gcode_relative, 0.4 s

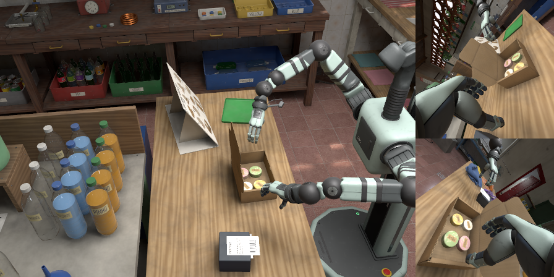R 560 -96 998, 10 9 -99, 40 91 13, 58, tips 13 4 105, 18 74 106, 3 75 106, -10 75 102. L 562 247 993, 20 -15 -97, -55 80 -24, 61, tips 12 -2 105, 18 -76 105, 3 -76 105, -11 -76 102. Base. Camera 831 1120 2069, -4 -75 -65, -99 9 -5

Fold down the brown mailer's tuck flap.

T1 G91 G1 X0.8 Y-29.4 Z35.7 A4.1 B-1.6 C-14.1 S49.8
T1 M100 (thumb) 0.0 2.7 0.0
T1 M100 (index) -0.1 -2.3 -0.2
T1 M100 (middle) 0.0 -1.0 0.0
T1 M100 (ring) 0.0 -1.6 0.0
T2 G91 G1 X-0.3 Y-0.4 Z0.3
